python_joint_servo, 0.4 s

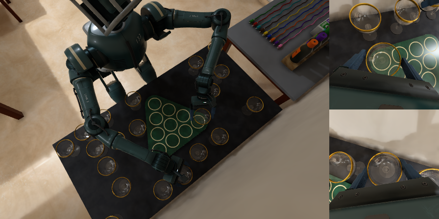R joints 90 19 -94 48 -87 52 -1, 726 -132 102, 50 27 -82, 49 -87 1, 87. L joints 107 42 -114 103 -102 45 38, 562 126 114, 50 -30 -81, -51 -86 1, 99. Torso joints 257. Base. Camera 665 -207 1044, -26 21 -94, 61 79 1
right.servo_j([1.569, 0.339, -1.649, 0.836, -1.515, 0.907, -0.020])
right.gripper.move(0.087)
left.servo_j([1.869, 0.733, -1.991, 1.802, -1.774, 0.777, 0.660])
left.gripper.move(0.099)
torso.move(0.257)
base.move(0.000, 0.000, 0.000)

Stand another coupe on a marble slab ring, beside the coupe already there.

right.servo_j([1.595, 0.343, -1.642, 0.843, -1.510, 0.934, -0.016])
right.gripper.move(0.082)
left.servo_j([1.872, 0.734, -1.989, 1.803, -1.770, 0.781, 0.657])
